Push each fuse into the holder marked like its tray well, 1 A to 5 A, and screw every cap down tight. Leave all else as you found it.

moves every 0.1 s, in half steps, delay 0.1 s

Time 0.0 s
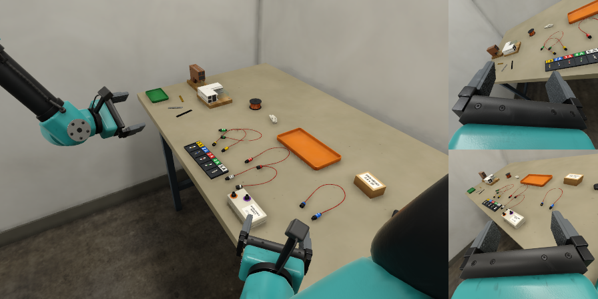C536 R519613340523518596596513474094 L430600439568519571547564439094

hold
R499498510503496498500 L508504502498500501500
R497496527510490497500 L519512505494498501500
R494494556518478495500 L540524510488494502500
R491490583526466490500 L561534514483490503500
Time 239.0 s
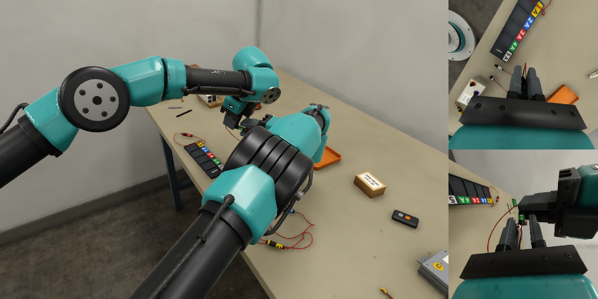C536 R509614436416500555497400495023 L500614438471594519554500584011

R498490497585502443500
R497492495584502446500
R496492493584500446500
R495492491585500443500
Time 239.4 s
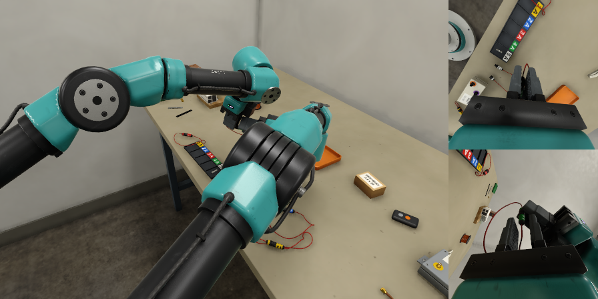C536 R509612435417499555460433438023 L500614438471594519554500584011

R493494492585500443500
R493498492586500445500
R492500490584500446500
R494502490584500446500
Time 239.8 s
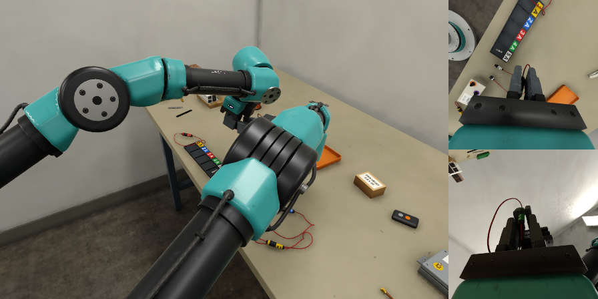C536 R507611433416499554446504416023 L500614438471594519554500584011

R495502491585500443500
R496506493576500451500
R497504495556500464500
R498504497534500479477
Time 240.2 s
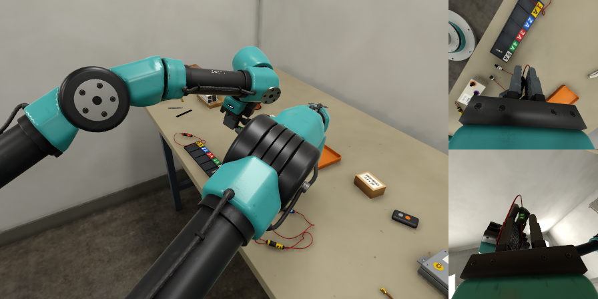C536 R506612431415499553462571441023 L500614438471594519554500584011

R500500500515500489500
hold
hold
R500500500
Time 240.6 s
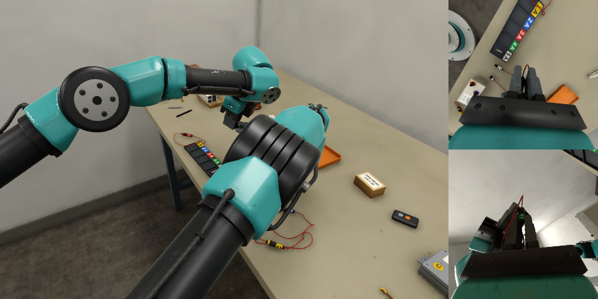C536 R506612431415499553465576446009 L500614438471594519554500584011

hold
R501498502487502510500
R502496503462500526500
R503496505438500541500
R505496509424500549500
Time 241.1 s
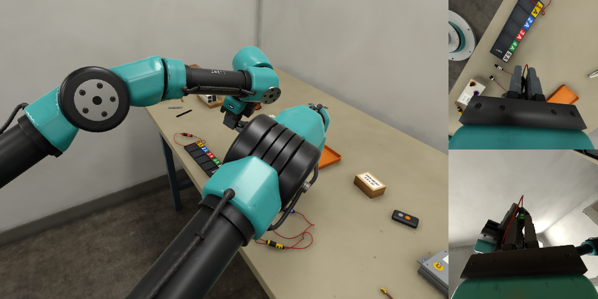C536 R506612431416499554459565436009 L500614438471594519554500584011

R505496509417500553500
R505498509414500555500
R505500509417500556500
R505504509417500556500
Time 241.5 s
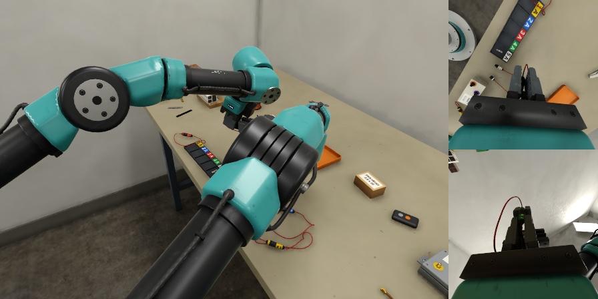C536 R507611433416499555445497416009 L500614438471594519554500584011

R505506509416498554500
R505508509414498555500
R504508507415500557500
R502510503415500557500
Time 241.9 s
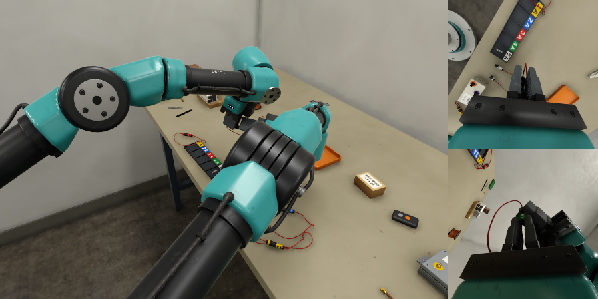C536 R509612435416500555462428441009 L500614438471594519554500584011

R501510502414498555500
R501510502416498554500
R499512498414500555500
R498512497411500559500
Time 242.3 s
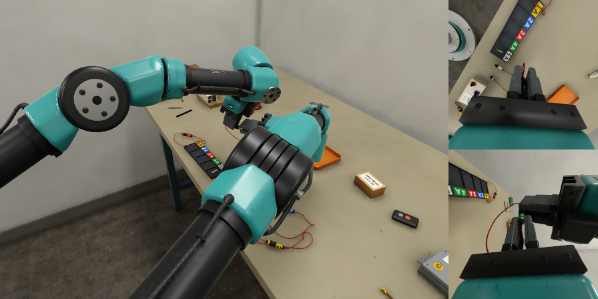C536 R509614436417500555505400508009 L500614438471594519554500584011

R497510495411498559500
R494510494411498559500
R493508492410500557500
R494504490410500557500
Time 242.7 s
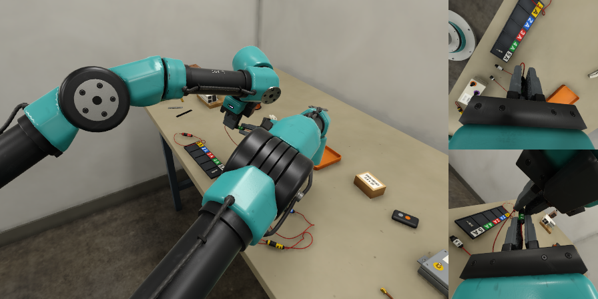C536 R508617435416501555539431561009 L500614438471594519554500584011

R494502490413498558500
R492500490413498558500
R492498490411500559500
R494496490411500559500
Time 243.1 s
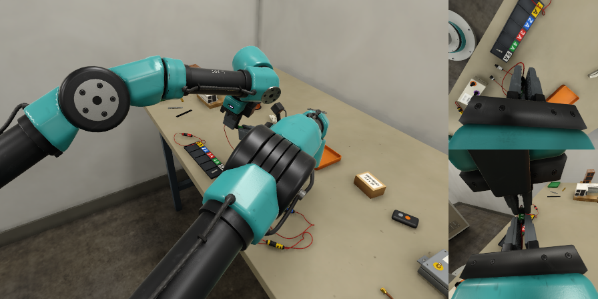C536 R507618433416501554554504584009 L500614438471594519554500584011

R495494491411498559500 L500502500500500500500
R496492493411498559500
R496492493410500557500
R497490495412500556500
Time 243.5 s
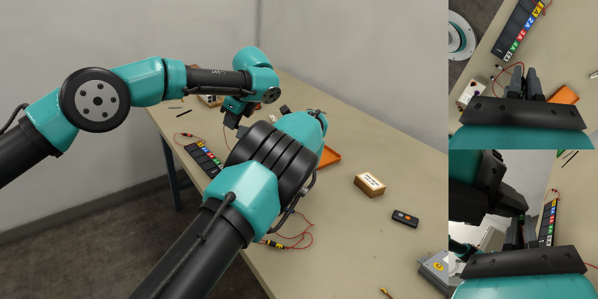C536 R506616431415500553535575556009 L500614438471594519554500584011

R498488497413500558500
R499490498424500552500
R500492500444498536500
R500496500466498521500
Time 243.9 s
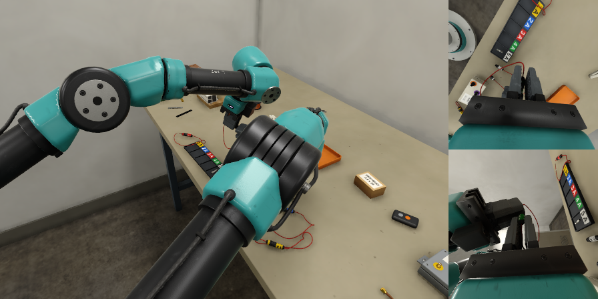C536 R505614430416500554498600497009 L500614438471594519554500584011

R500498500485500511500
hold
hold
hold
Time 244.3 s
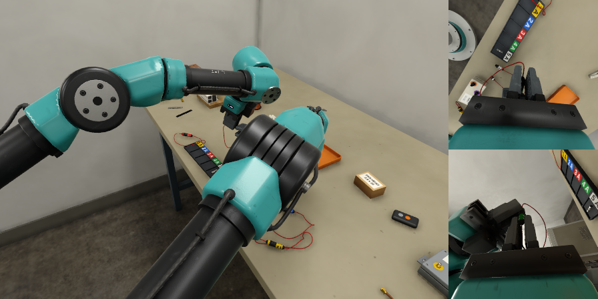C536 R505614430415500553488598482009 L500614438471594519554500584011

hold
R500500500498500501513
hold
hold
hold
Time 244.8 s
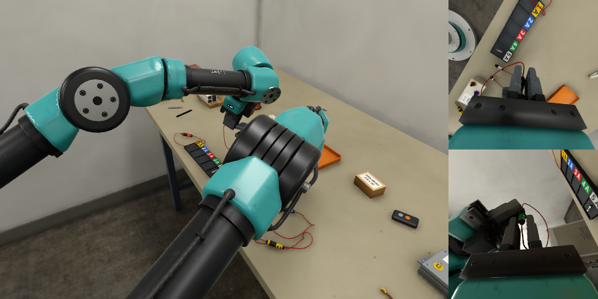C536 R505614430415500553488598482019 L500614438471594519554500584011

R500500500510500494500
R500504500536500478500
R500508500559500462500
R501512502576500451500
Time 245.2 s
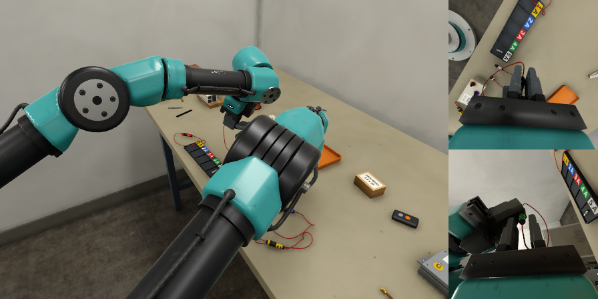C536 R505614430415499553495600494022 L500614438471594519554500584011

R504512503585502443500
R505510502587502442500
R508508502588500444500
R511508503590500443500
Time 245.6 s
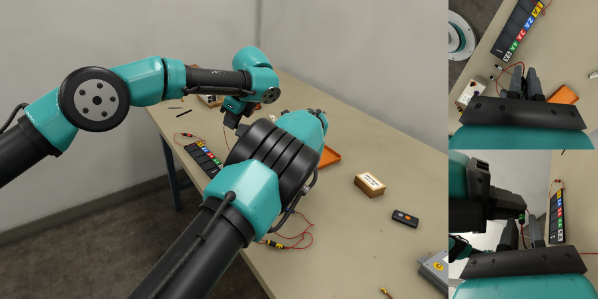C536 R506616431416501554533579552022 L500614438471594519554500584011

R515506503589500441500
R517502502589500441500
R520500503590500443500
R524498498588500444500
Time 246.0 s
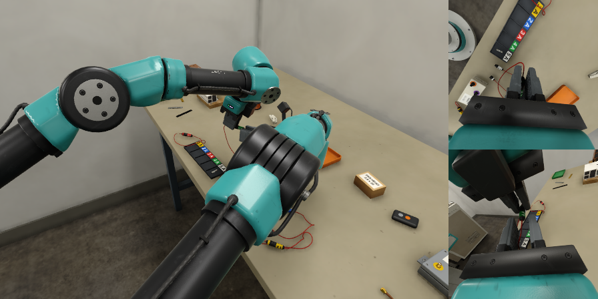C536 R510617431416501554554499584022 L500614438471594519554500584011

R527496494586500445500
R522496495569500455500
R519498496545502470500
R522498495525504484500 L500508509500506500500
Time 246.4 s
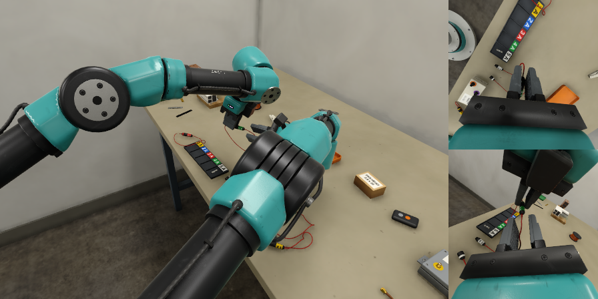C536 R515617431416501554541437565022 L500614438471594519554500584011

R530500492509506495500 L502518520500516500500
R552500487500510500500 L502536540500532500500
R578500479498516501500 L501550559499546498500
R594500475500520500500 L500566566499550498500
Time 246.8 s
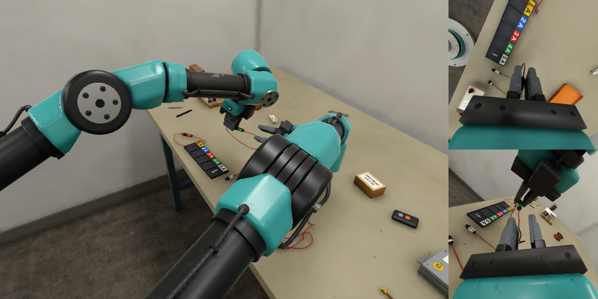C536 R524617428420501560542431558022 L500620444475594523568500573011

R590498477500520500500 L502568561500548500500
R573500482500516500500 L502572545501538502500
R548500487500510500500 L502572529502524499500
R522500495500506500500 L501566513
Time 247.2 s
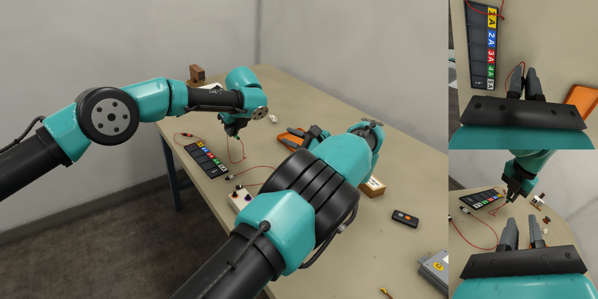C536 R542616424428501570550430552022 L500635455483594530588501548011

R508500498 L500558504502504499500
L501544502
L500530500500500500500
L500518500
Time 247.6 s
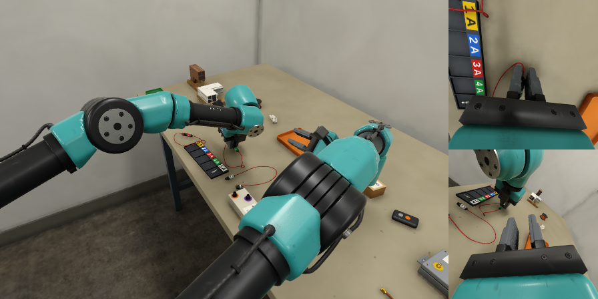C536 R544617423430501571551430551022 L500646457484594531589500545011

L502510499
L502506499
hold
hold
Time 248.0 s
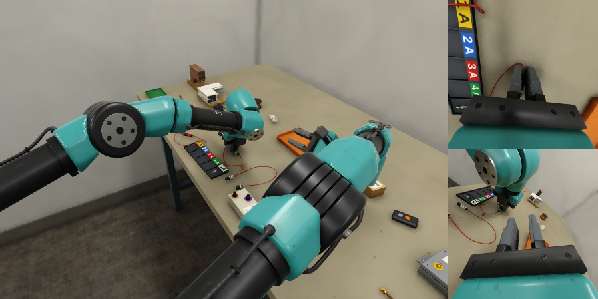C536 R544617423430501571551430551022 L500648456484594531589500545011

L500498500500500500513
hold
L500500500
hold
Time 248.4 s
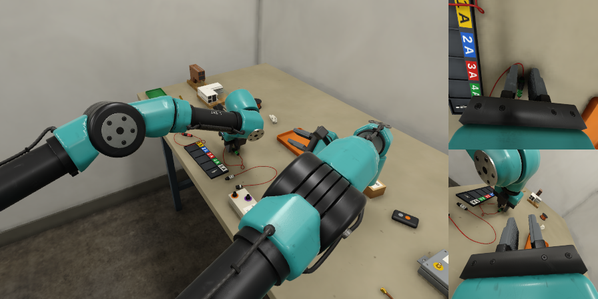C536 R544617423430501571551430551022 L500648456484594531589500545024

R500500500500500500512
R495504491498494501500 L500492500
R489510481496488505500 L500482500
R478520464489478509500 L499470498499496498500
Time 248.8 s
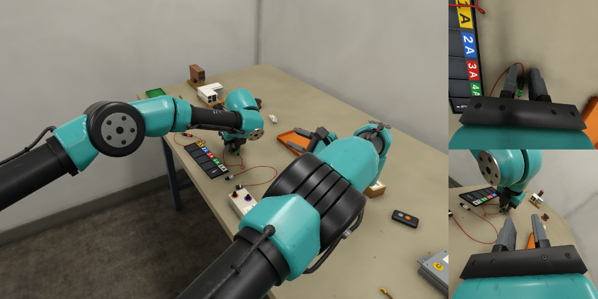C536 R543617422427501569549431553034 L500647456484594531589500545024

R464530447484466511500 L499464494499488494500
R459534438482460512500 L498466488498474485500
R461534439480460513500 L496476481496462477500
R470528450484466511500 L496488477492452470500
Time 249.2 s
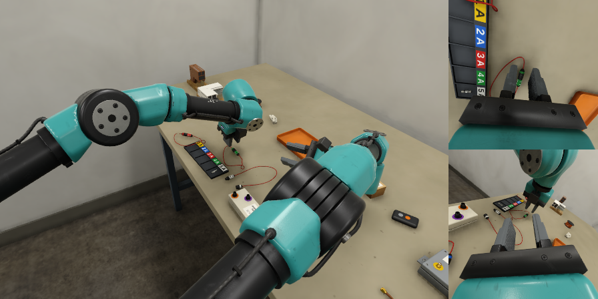C536 R536623410413501549540443572034 L500640454488595528581494558024

R480518468490478506500 L497494474491444468500
R490508483495488503500 L494496473490440469500
L496498472490438469500
L497498474487438468500
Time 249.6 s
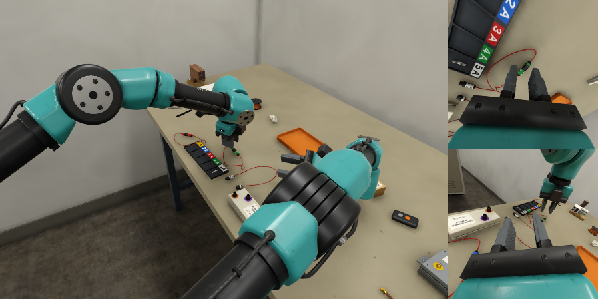C536 R532627404407500536531450581034 L499639449501598519547483587024

L497496474486438471500
L496496477484438475500
L497496474483438473505
L495496475481438474500
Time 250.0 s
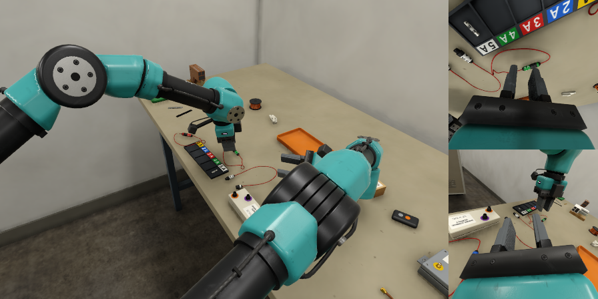C536 R532627404407500536531450581034 L499638443514598512498488599024

L497496474480438477500
L498496476478438478500
L496494477478438478500
L496496477477440479500
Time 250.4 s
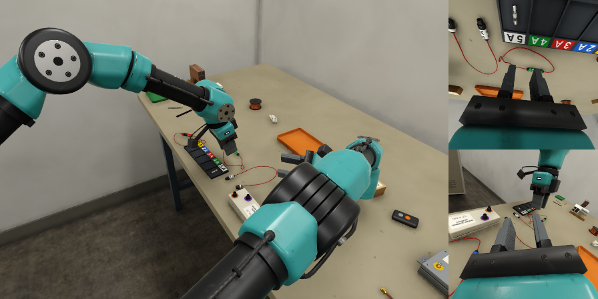C536 R532627404407500536531450581034 L498637438527596508451507587029

L496496477475438480500
L496498477473438481500
L496496477473440481500
L496496477471440482500
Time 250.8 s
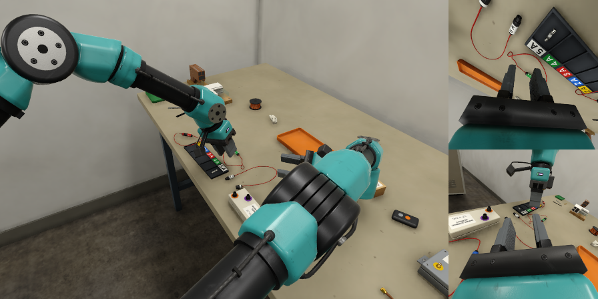C536 R532627404407500536531450581034 L497637433539592506420530552029

L496496477470440483500
L495496480470440483500
L495496480470442483500
L496494477470442483500
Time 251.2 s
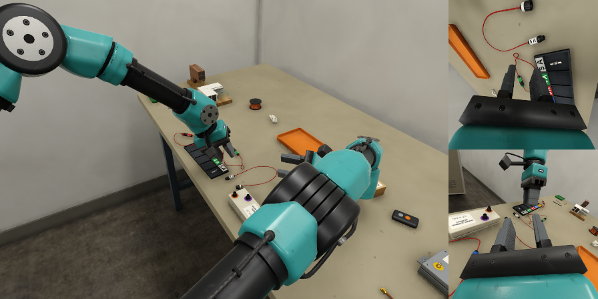C536 R532627404407500536531450581034 L496636428548587506413548503029

L496496477468442484500
L495496480468444484500
L496496481471450484500
L497496486478462489500
